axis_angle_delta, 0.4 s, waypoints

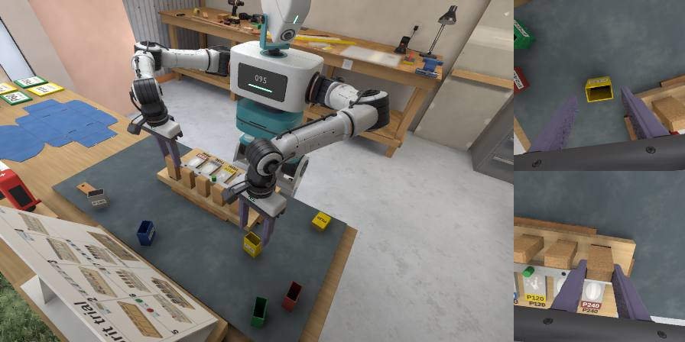R 491 -127 970, -15 -1 -99, 0 -100 1, 39. L 567 254 952, 0 0 -100, -18 -98 0, 68. Base. Camera 923 427 1512, -67 -35 -65, -52 85 8

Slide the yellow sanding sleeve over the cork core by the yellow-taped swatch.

right position: -0.2 0.0 -0.4; rotation: -0.07 -0.10 0.99 0.3; gripper: 2.9
left position: 0.0 0.0 -1.2; rotation: -0.83 -0.02 -0.56 0.2
base: 0.0 0.0 0.0
